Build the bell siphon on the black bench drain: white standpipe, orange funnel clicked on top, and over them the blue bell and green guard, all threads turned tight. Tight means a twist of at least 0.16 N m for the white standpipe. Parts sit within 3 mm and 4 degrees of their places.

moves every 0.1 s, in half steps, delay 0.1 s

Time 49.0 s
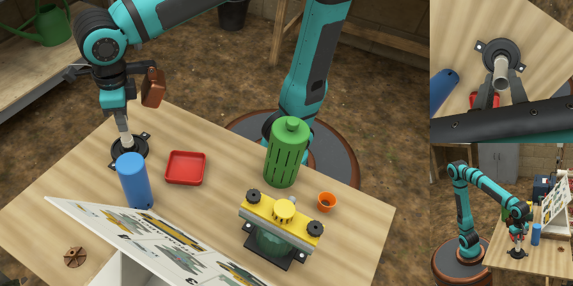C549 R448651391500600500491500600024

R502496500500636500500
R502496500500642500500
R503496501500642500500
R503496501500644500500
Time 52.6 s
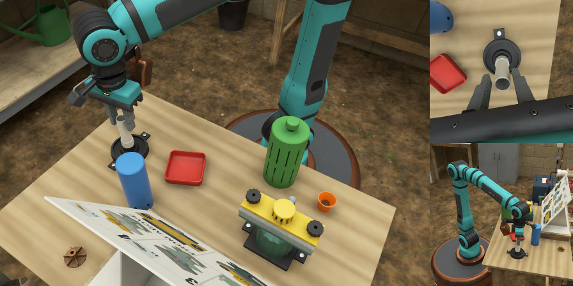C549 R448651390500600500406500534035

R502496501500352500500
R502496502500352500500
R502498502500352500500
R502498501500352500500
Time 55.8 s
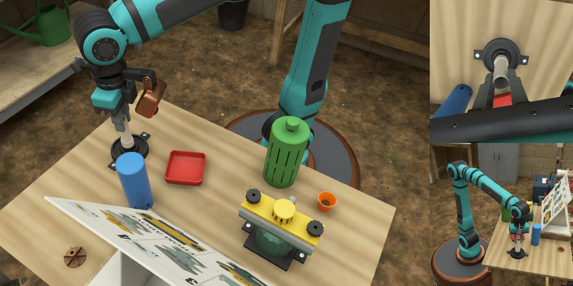C549 R448651390500600500521500598024

R502498502500586500500
R502498501500622500500
R503498501500634500500
R503498501500638500500
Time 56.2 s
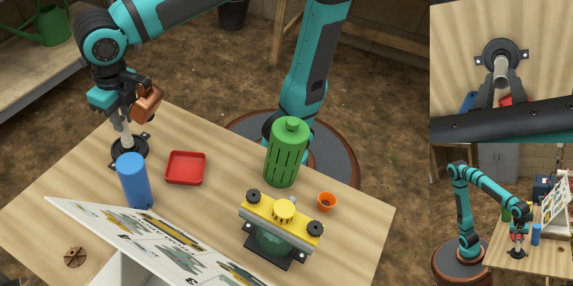C549 R448651390500600500554500584024

R501498501500640500500
R503498502500640500500
R504498502500642500500
R503498503500642500500
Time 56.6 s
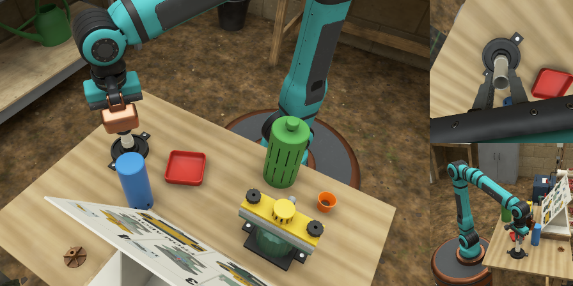C549 R448651390500600500597500524024

R504498502500642500500
R505498503500640500500
R505498502500640500500
R507498503500640500500
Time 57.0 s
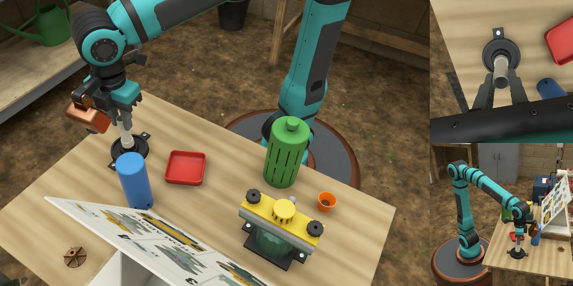C549 R448651390500600500586500449024

R507498502500642500500
R506496502500642500500
R504496500500642500500
R504496499500642500500
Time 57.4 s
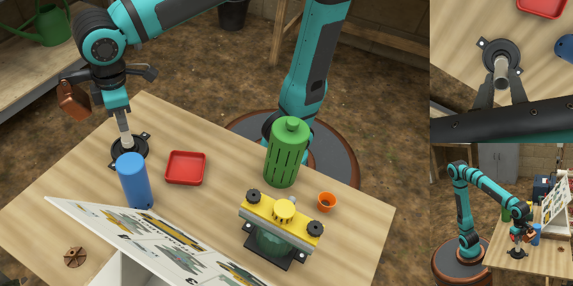C549 R448651391500600500526500403023

R504496500500640500500
R502498500500622500500
R503498501500598500500
R501498502500564500500
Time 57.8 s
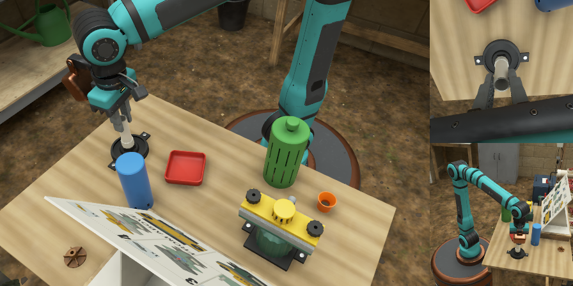C549 R448651390500600500453500412024

hold
hold
hold
hold
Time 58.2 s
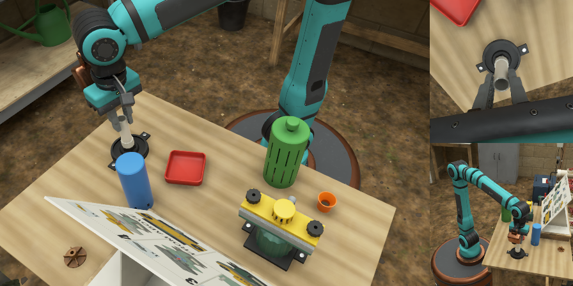C549 R448651390500600500431500427024

hold
R501498501500540500500
R501498501500578500500
R503498503500610500500
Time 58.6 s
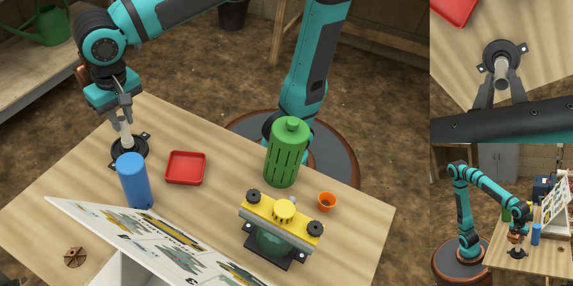C549 R448651390500600500425500434024

R504498501500620500500
R504498500500612500500
R504498501502592501500
R504496503502560500500
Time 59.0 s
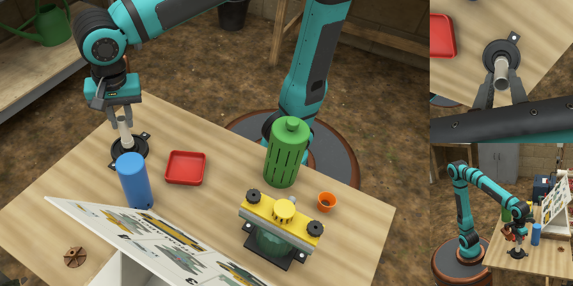C549 R448651390500600499401500489024

R504496504500534500500
hold
hold
hold
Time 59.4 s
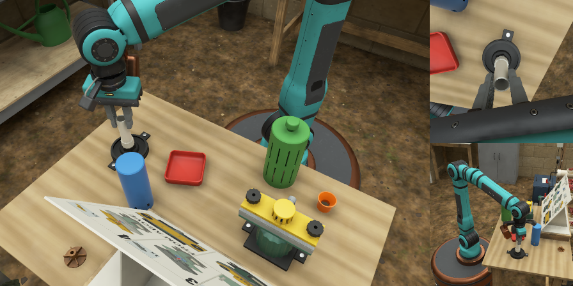C549 R448651390500600500400500509024

hold
R504496502500500500521
hold
hold
hold
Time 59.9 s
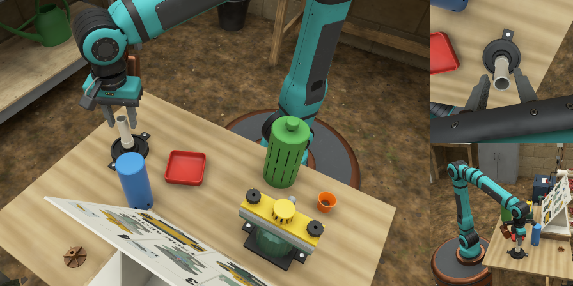C549 R448651391500600500400500509045

hold
hold
R502478502500498500500
R504454502500490500500
R506416499500468500500
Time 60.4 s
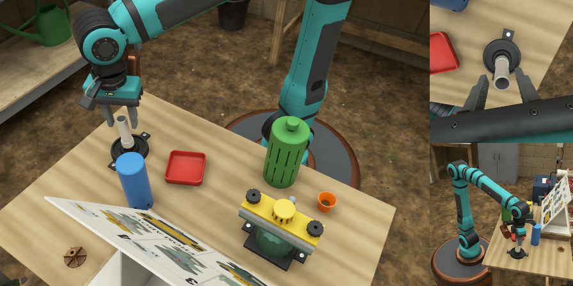C549 R448651390500600500400500509045

R512384497500444500503
R532364491500424500500
R557360483500410500503
R594380470500404500500
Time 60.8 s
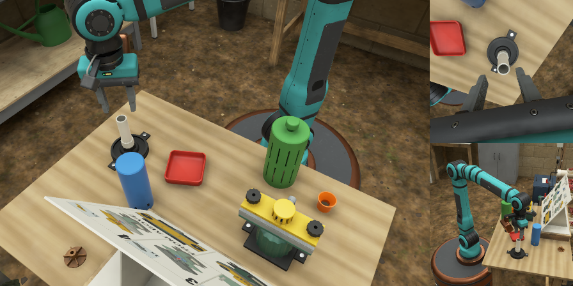C549 R449636390500600500401500485048

R624408459500402500500
R646442451500402500500
R658470449500402500504
R662490447500402500500
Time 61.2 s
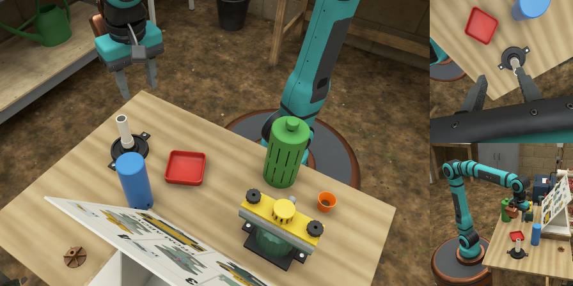C549 R466619384500600500422500437049

R664498448499400499500
R666502446499400498500
R666502446499400498503
R665502446499402498500
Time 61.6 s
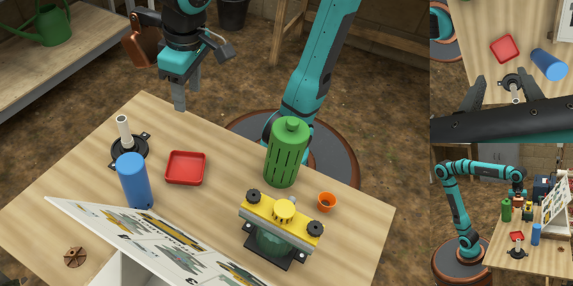C549 R491618375499600500467500406053

R664504446500402498500
R663504447500404498500
R660504447498404498504
R658504449499406496500
